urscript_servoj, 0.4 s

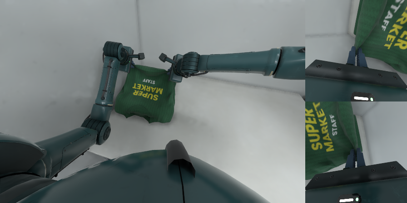R joints 99 18 -112 88 -130 42 4, 622 14 1015, 69 32 -64, 70 -9 71, 7. L joints 40 4 -4 92 4 -86 89, 649 224 1018, 72 -1 -69, -69 9 -72, 7. Torso joints 426. Base. Head 10 48. Camera 107 13 1352, 66 12 -74, 17 -98 0
servoj([1.7277, 0.3158, -1.9503, 1.5396, -2.2730, 0.7339, 0.0637]) # right
rq_move(240) # right
servoj([0.6954, 0.0676, -0.0737, 1.6143, 0.0682, -1.4986, 1.5576]) # left
rq_move(239) # left
set_torso([0.426])
set_base([0.000, 0.000, 0.0000])
set_head([0.1745, 0.8393])

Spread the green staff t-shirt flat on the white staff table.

servoj([1.7342, 0.3422, -1.9478, 1.6087, -2.2933, 0.7602, 0.0910]) # right
rq_move(242) # right
servoj([0.6493, 0.0658, -0.0751, 1.6978, 0.0565, -1.5380, 1.5702]) # left
rq_move(240) # left
set_base([0.014, 0.006, -0.0055])
